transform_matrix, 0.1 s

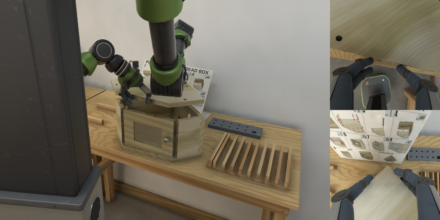R 702 -227 265, 33 -15 -93, -23 -97 8, 52, tips 0 -35 145, 12 28 146, -12 41 147. L 414 -117 251, 44 -16 -88, -24 -97 6, 50, tips 0 34 146, 12 -33 147, -12 -33 147. Base. Camera -537 -303 654, 90 8 -42, 10 -99 2
right matrix: 0.916 -0.228 0.331 0.702 -0.188 -0.971 -0.150 -0.227 0.356 0.075 -0.932 0.265; gripper: 0.052; thumb: 0.000 -0.035 0.145; index: 0.012 0.028 0.146; middle: -0.012 0.041 0.147
left matrix: 0.866 -0.241 0.438 0.414 -0.187 -0.969 -0.163 -0.117 0.464 0.059 -0.884 0.251; gripper: 0.050; thumb: 0.000 0.034 0.146; index: 0.012 -0.033 0.147; middle: -0.012 -0.033 0.147
base: 0.000 0.000 0.000

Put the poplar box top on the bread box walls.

right matrix: 0.930 -0.176 0.322 0.691 -0.141 -0.982 -0.128 -0.234 0.338 0.074 -0.938 0.254; gripper: 0.037; thumb: 0.000 -0.020 0.142; index: 0.012 0.021 0.145; middle: -0.012 0.023 0.144
left matrix: 0.862 -0.183 0.473 0.422 -0.123 -0.980 -0.156 -0.138 0.492 0.077 -0.867 0.249; thumb: 0.000 0.034 0.145
